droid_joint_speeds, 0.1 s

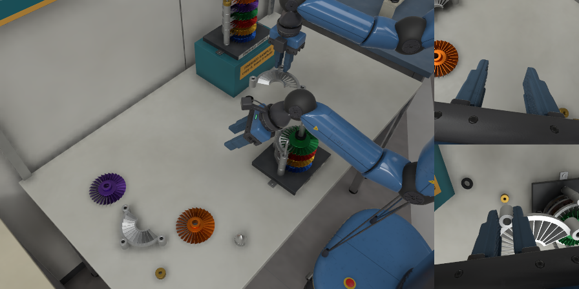R joints -28 44 64 0 -108 -66, 602 61 239, 0 0 -100, -100 -7 0, 20. L joints 11 -2 114 -15 -70 -160, 543 358 201, 61 36 -71, 51 -86 0, 49. Torso joints 775. Base. Camera 118 867 1004, 43 -45 -78, -73 -68 -1

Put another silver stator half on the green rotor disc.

[-0.35, 0.27, -0.28, 0.03, 0.03, -1.18, 1.00, 0.28, 0.55, -1.06, -0.10, 0.44, 0.22, 0.47, 0.000, 0.000, 0.000, 0.00]
